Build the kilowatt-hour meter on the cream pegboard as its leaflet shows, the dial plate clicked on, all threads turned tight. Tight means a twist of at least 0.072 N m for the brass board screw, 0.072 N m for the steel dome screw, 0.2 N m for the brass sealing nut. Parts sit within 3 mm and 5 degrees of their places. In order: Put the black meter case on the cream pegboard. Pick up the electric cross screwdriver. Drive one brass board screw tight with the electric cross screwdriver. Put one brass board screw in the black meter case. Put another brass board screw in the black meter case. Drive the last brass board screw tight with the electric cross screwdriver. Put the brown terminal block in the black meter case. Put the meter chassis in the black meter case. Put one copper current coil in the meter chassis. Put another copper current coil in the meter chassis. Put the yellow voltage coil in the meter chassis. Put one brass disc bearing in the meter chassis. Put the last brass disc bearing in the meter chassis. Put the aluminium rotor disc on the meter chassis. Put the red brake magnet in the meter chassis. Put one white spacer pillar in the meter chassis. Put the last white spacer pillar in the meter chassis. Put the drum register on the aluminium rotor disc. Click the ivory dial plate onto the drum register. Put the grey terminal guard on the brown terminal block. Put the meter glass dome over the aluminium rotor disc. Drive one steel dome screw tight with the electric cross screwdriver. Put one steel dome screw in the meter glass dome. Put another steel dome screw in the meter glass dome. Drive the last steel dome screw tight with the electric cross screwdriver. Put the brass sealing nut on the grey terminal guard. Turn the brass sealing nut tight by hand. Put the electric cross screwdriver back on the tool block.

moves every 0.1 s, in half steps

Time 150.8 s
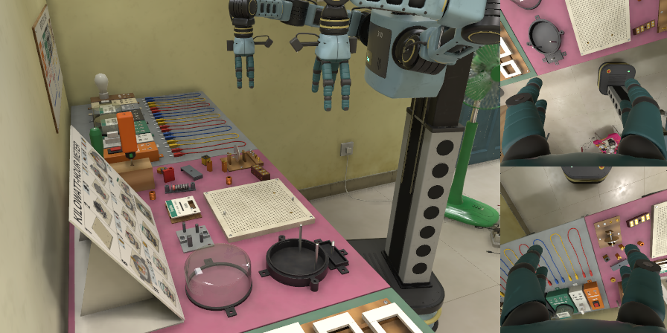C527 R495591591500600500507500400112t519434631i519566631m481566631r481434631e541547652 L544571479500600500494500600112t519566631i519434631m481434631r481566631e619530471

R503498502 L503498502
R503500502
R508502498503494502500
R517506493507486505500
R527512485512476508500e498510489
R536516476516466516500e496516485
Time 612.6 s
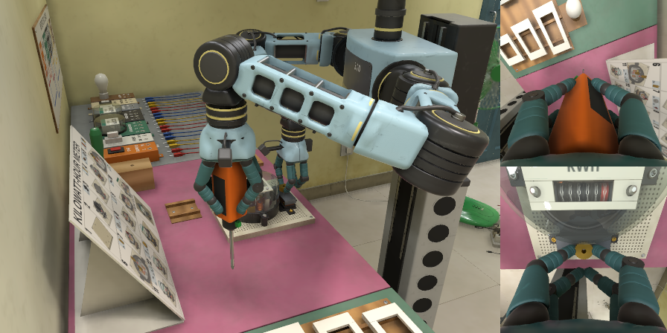C527 R526638497498600500465499594019t519483631i519518631m481508627r481494627e501563566 L492589397500600500400500500019t519517630i519482630m481483630r481517630e561558377

R503502502499514497500 Li503543467m503542469r503457468
R503502499499526497500 Li503543467m503542469r503457468
R504502498499540497500 Li503543467m503542469r503457468
R502502497499550497500 Li503543467m503542469r503457468
R503502495499556497500 Li503543467m503542469r503457468
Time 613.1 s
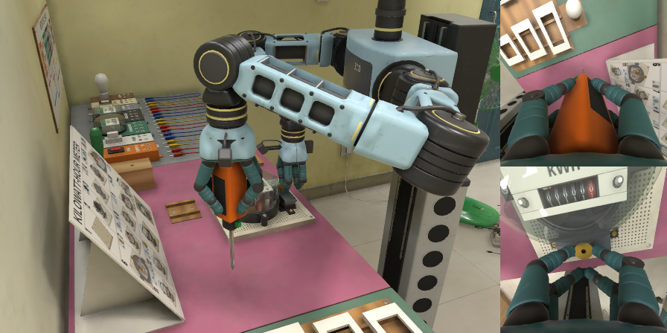C527 R526638496500600500485500599018t519483631i519518630m481508627r481494627e501564566 L492589397500600500400500500019t519517630i519482630m481483630r481517630e561558377

R503502495500554500500 Li503543467m503542469r503457468
R502502497500540500500 Li503543467m503542469r503457468
R503502499500524500500 Li503543467m503542469r503457468
Li503543467m503542469r503457468
Li503543467m503542469r503457468
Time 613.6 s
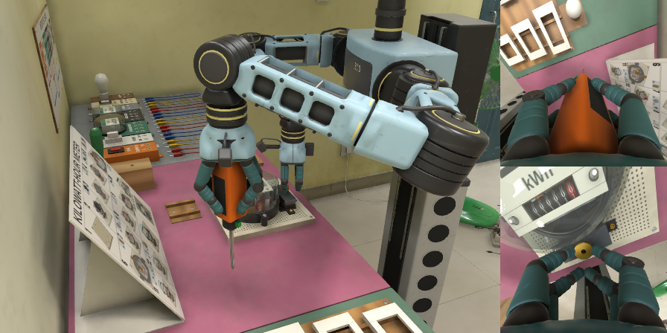C527 R526638495500600500507500600018t519483631i519518630m481508627r481494627e501565565 L492589397500600500400500500019t519517630i519482630m481483630r481517630e561558377

Li503543467m503542469r503457468
Li503543467m503542469r503457468
R503498502 Li503543467m503542469r503457468
Li503543467m503542469r503457468
Li503543467m503542469r503457468
Li503543467m503542469r503457468
Li503543467m503542469r503457468
Li503543467m503542469r503457468
Li503543467m503542469r503457468
Li503543467m503542469r503457468
Ri500488496 Li503543467m503542469r503457468
Rt500504499i500494498m500499500r500501500 Li503543467m503542469r503457468
R502504504t500499500i500501500m500501500r500499500 Li503543467m503542469r503457468
R504504505t500498500i500502500m500502500r500498500 Li503543467m503542469r503457468
Rt500496500i500504500m500505500r500495500 Li503543467m503542469r503457468
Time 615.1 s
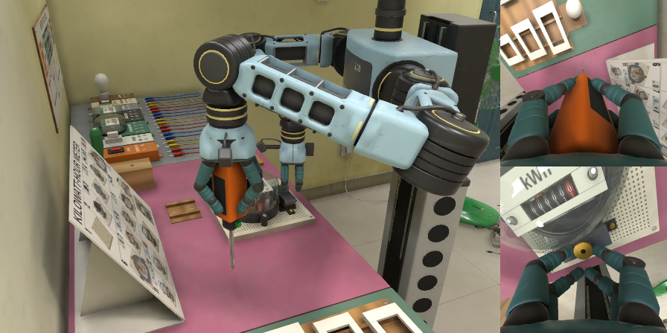C527 R526638495500600500507500600022t519481631i519519631m481509628r481493627e501565565 L492589397500600500400500500019t519517630i519482630m481483630r481517630e561558377

Rt500495500i500506500m500509502r500490502 Li503543467m503542469r503457468
Rt500495500i500503501m500511503r500488503 Li503543467m503542469r503457468
Rt500498500m500510503r500489503 Li503543467m503542469r503457468
Rm500507502r500492502 Li503543467m503542469r503457468
Li503543467m503542469r503457468
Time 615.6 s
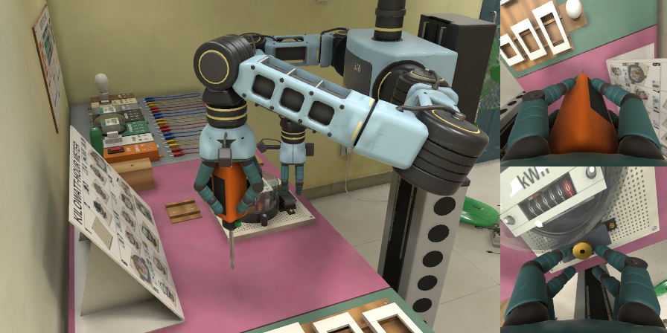C527 R526638495500600500507500600031t519476631i519523631m481521631r481479630e501565565 L492589397500600500400500500019t519517630i519482630m481483630r481517630e561558377

Ri500501500m500503501r500497501 Li503543467m503542469r503457468
R504500505500490500500 Li503543467m503542469r503457468
R509500508500474500500m500501500 Li503543467m503542469r503457468
R511500512500460500500 Li503543467m503542469r503457468
R514500515500452500500 Li503543467m503542469r503457468
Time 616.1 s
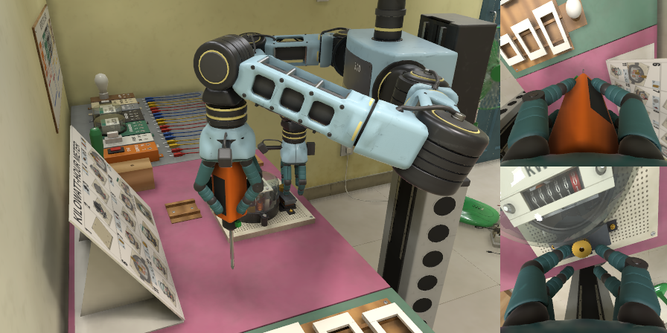C527 R527638496500600500494500600031t519476631i519524631m481523631r481477631e501565565 L492589397500600500400500500019t519517630i519482630m481483630r481517630e561558377

R514500515500448500500 Li503543467m503542469r503457468
R516500516500448500500 Li503543467m503542469r503457468
R513498514500456500500 Li503543467m503542469r503457468
Li503543467m503542469r503457468
Li503543467m503542469r503457468
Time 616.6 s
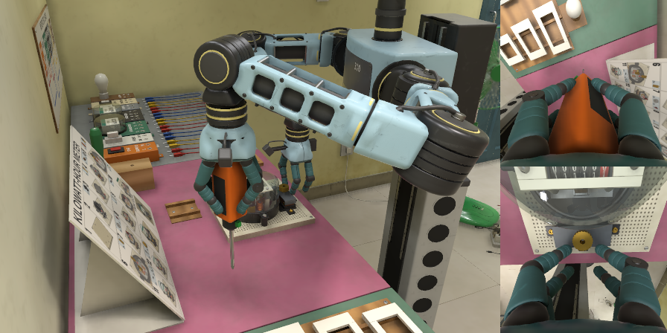C527 R529638498500600500466500594031t519476631i519524631m481523631r481477631e501564567 L492589397500600500400500500019t519517630i519482630m481483630r481517630e561558377

Li503543467m503542469r503457468
R503500502 Li503543467m503542469r503457468
Li503543467m503542469r503457468
Rt500502500i500498500m500499500r500501500 Li503543467m503542469r503457468
R499500509t500504499i500493498m500494499r500506499 Li503543467m503542469r503457468
R494498520t500513496i500480493m500481494r500519494 Li503543467m503542469r503457468
R486498524t500506499i500491498m500492498r500509498 Li503543467m503542469r503457468
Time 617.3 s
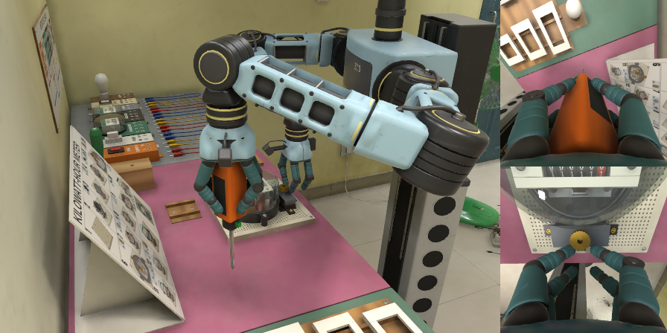C527 R529638499500600500465500594013t519483629i519513628m481513629r481487629e502564568 L492589397500600500400500500019t519517630i519482630m481483630r481517630e561558377

R480498522t500512496i500483493m500483493r500517493 Li503543467m503542469r503457468
R471498514t500496502i500509503m500509503r500491503 Li503543467m503542469r503457468
R465500505 Li503543467m503542469r503457468
R460500494t501497501 Li503543467m503542469r503457468
R463502484 Li503543467m503542469r503457468
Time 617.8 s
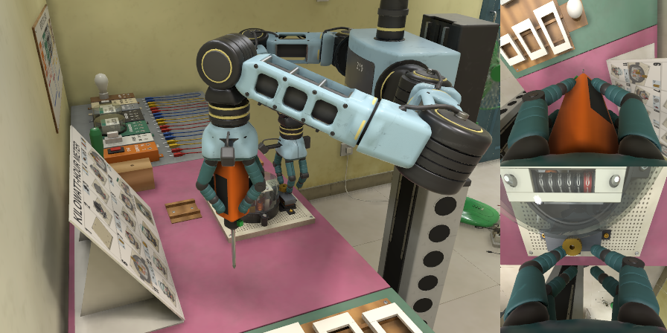C527 R526638501501600500464500593031t517471633i519517630m481518630r481482631e502563571 L493589397500600500400500500019t519517630i519482630m481483630r481517630e561558377

R473502479t502509499 Li503543467m503542469r503457468
R490500476t502512498 Li503543467m503542469r503457468
R508498471t502512497 Li503543467m503542469r503457468
R518498466t501509497 Li503543467m503542469r503457468
R522498469499500502500t500504499 Li503543467m503542469r503457468
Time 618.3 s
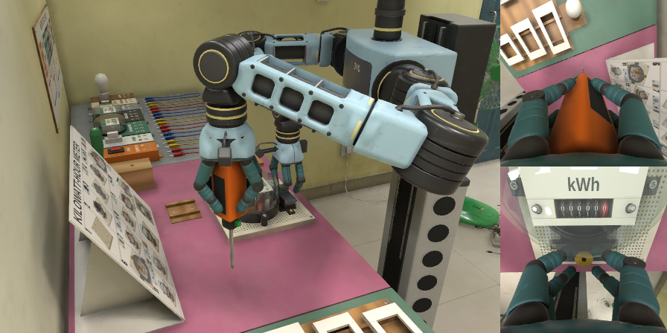C527 R523638496500600500465500594020t520483630i519520631m481520631r481480631e501564566 L492589398500600500400500501019t519517630i519482630m481483630r481517630e561558377

R524500475t499498500 Li503543467m503542469r503457468
R528500488t499496501 Li503543467m503542469r503457468
R534500500i500494499 Li503543467m503542469r503457468
R538500509t500498501i500489499 Li503543467m503542469r503457468
R535498517i500485498 Li503543467m503542469r503457468
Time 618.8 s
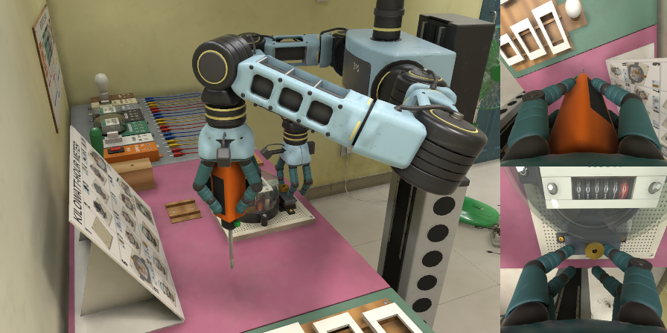C527 R528638493500600500465500594036t519480631i519532633m481520631r481480631e501564562 L491589397500600500400500500019t519517630i519482630m481483630r481517630e562558377

R523498523i500481497 Li503543467m503542469r503457468
R508498530i500481496 Li503543467m503542469r503457468
R494500537i500483496 Li503543467m503542469r503457468
R487500540i500488496 Li503543467m503542469r503457468
R480500535 Li503543467m503542469r503457468
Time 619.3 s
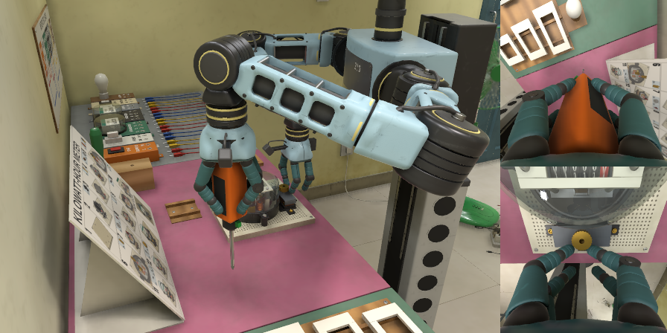C527 R529638499500600500465500594015t519480631i519511629m481520631r481480631e502564567 L492589397500600500400500500019t519517630i519482630m481483630r481517630e561558377

R477498526i500502500 Li503543467m503542469r503457468
R474498513i500508502 Li503543467m503542469r503457468
R471500504t500504499i500509503 Li503543467m503542469r503457468
R467500494t501507498i500507502 Li503543467m503542469r503457468
R468502487t501510498 Li503543467m503542469r503457468
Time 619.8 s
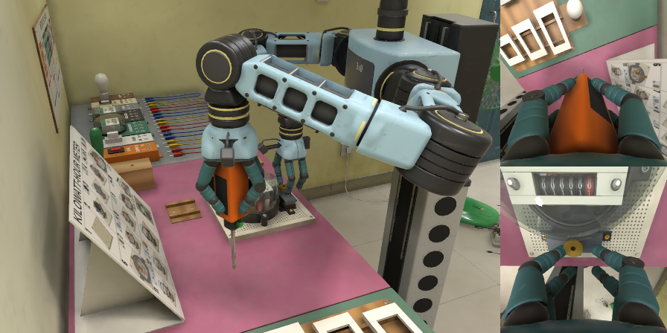C527 R525638500500600500464500593032t518470633i519519631m481520631r481480631e502563571 L492589397500600500400500500019t519517630i519482630m481483630r481517630e561558377

R476500481t502514497 Li503543467m503542468r503457467
R492500477t501516497 Li503543467m503542468r503457467
R507500473t501514497 Li503543467m503542469r503457468
R517498468t500510497e495500458 Li503543467m503542469r503457468
R521498470t500506498e497498459 Li503543467m503542469r503457468
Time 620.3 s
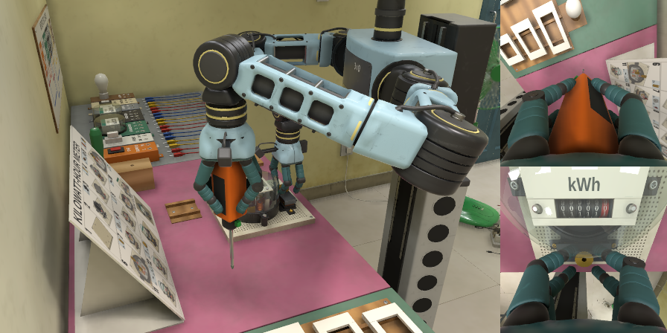C527 R524638495500600500465500594017t519487629i519520631m481520631r481480631e501564566 L492589397500600500400500500019t519517630i519482630m481483630r481517630e561558377

R526498477t499500500 Li503543467m503542469r503457468
R530500489t500494502 Li503543467m503542468r503457467
R534500500t500493502i500495499 Li503543467m503542468r503457467
R538500509i500490498 Li503543467m503542469r503457468
R535500517i500486498 Li503543467m503542469r503457468
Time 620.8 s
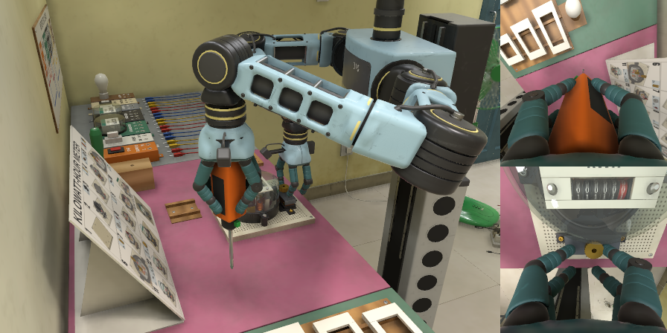C527 R527638493499600500465499594034t519481631i519532633m481520631r481480631e501563562 L491589397500600500400500500019t519517630i519482630m481483630r481517630e562558377

R523500523i500483497 Li503543467m503542469r503457468
R508500530i500482496 Li503543467m503542469r503457468
R495500535i500484496 Li503543467m503542468r503457467
R488500538 Li503543467m503542468r503457467
R483498535 Li503543467m503542469r503457468
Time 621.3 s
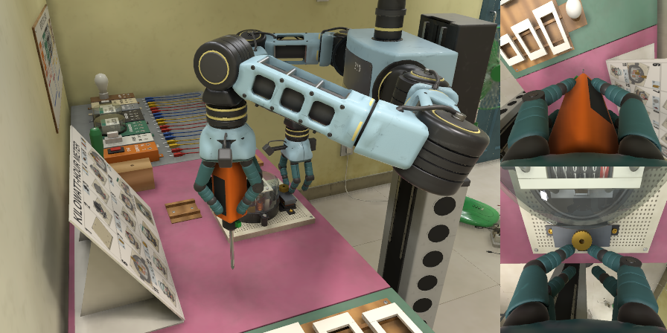C527 R529638499500600500465500594015t519481631i519512629m481520631r481480631e502563567 L492589397500600500400500500019t519517630i519482630m481483630r481517630e561558377

R479498527i500502501 Li503543467m503542469r503457468
R474498513i500507502 Li503543467m503542469r503457468
R468500504i500508502 Li503543467m503542468r503457467
R466500496t500506499 Li503543467m503542468r503457467
R466502489t501509498 Li503543467m503542469r503457468
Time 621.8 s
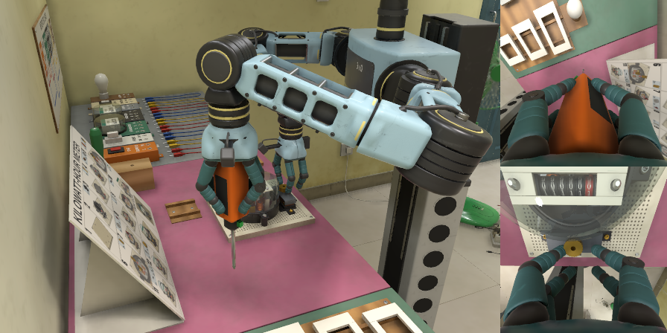C527 R525638500500600500464501593033t518470633i519519631m481520631r481480631e502563571 L492589397500600500400500500019t519517630i519482630m481483630r481517630e561558377

R476502481t501514497 Li503543467m503542469r503457468
R492500477t501516497 Li503543467m503542469r503457468
R508500471t501515497 Li503543467m503542468r503457467
R517498468 Li503543467m503542468r503457467
R523498470i500501500 Li503543467m503542469r503457468
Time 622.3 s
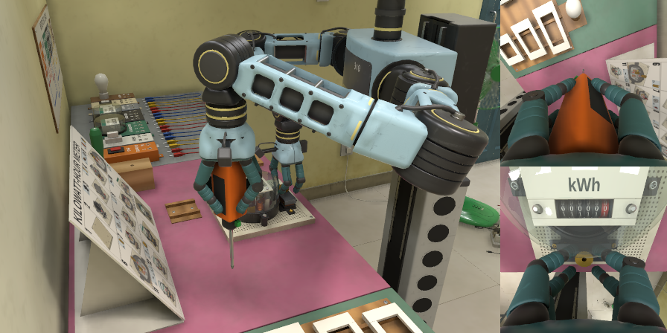C527 R523638495500600500465500594017t519487630i519519631m481520631r481480631e501563566 L492589397500600500400500500019t519517630i519482630m481483630r481517630e561558377

R526498477t499500500 Li503543467m503542469r503457468
R530500489t499494501 Li503543467m503542469r503457468
R534500500t499493501i500495499 Li503543467m503542468r503457467
R536500508t500495501i500490499 Li503543467m503542468r503457467
R533500516t500497501i500486498 Li503543467m503542469r503457468
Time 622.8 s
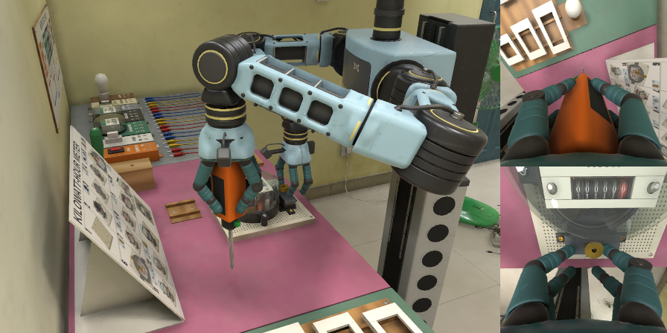C527 R528638494500600500465500594034t518481631i519531633m481520631r481480631e501564562 L492589398500600500400500500019t519517630i519482630m481483630r481517630e562558377

R521500522i500483497 Li503543467m503542469r503457468
R508500530i500482496 Li503543467m504542469r503457468
R497500537i500484496 Li503543467m504542468r503457467
R490498539i500488497 Li503543467m504542468r503457467
R483498535 Li503543467m504542469r503457468
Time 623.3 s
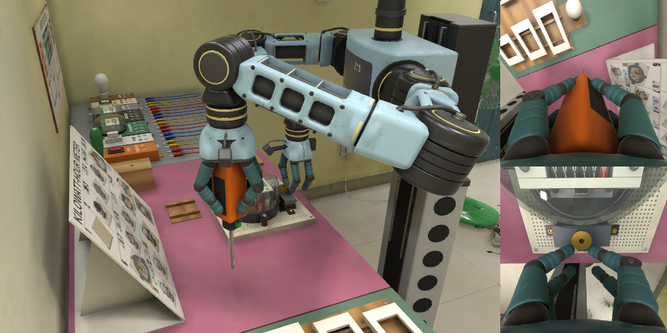C527 R529638499500600500465500594016t518480631i519512629m481520631r481480631e502563567 L492589397500600500400500500019t519517630i519482630m481483630r481517630e561558377

R479498527i500503501 Li503543467m504542469r503457468
R474500513i500508502 Li503543467m504542469r503457468
R469500503 Li503543467m504542468r503457467
R467500494t501506499 Li503543467m504542468r503457467
R468502487t502509498i500503501 Li503543467m504542469r503457468
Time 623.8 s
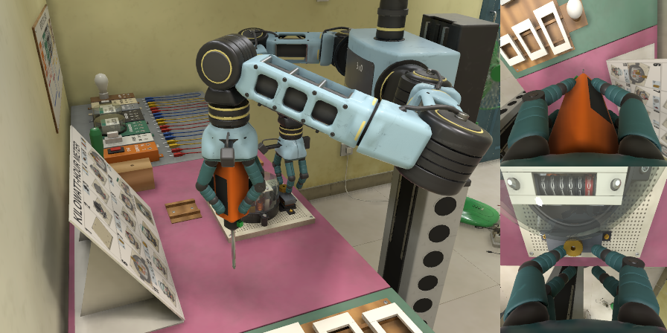C527 R526638500500600500464501593032t517470633i519519631m481520631r481480631e502563571 L493589397500600500400500500019t519517630i519482630m481483630r481517630e561558377

R476502481t502514497 Li503543467m504542469r503457468
R492500477t502516496 Li503543467m504542469r503457468
R507498473t501514497 Li503543467m504542468r503457467
R517498468t500510497 Li503543467m504542468r503457467
R522498469 Li503543467m504542469r503457468
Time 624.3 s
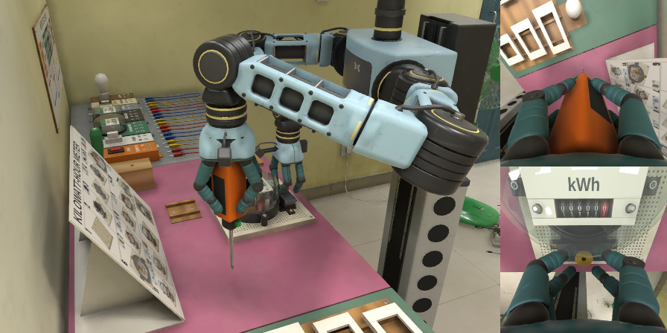C527 R523638496500600500465500594018t520485629i519520631m481520631r481480631e501563566 L492589397500600500400500500019t519517630i519482630m481483630r481517630e561558377

R524500475t499500500 Li503543467m504542469r503457468
R528500488t499494502 Li503543467m504542469r503457468
R534500500t499493502i500494498 Li503543467m504542468r503457467
R538500509i500490498e499498494 Li503543467m504542468r503457467
R535500517i500486497e499496504 Li503543467m504542469r503457468
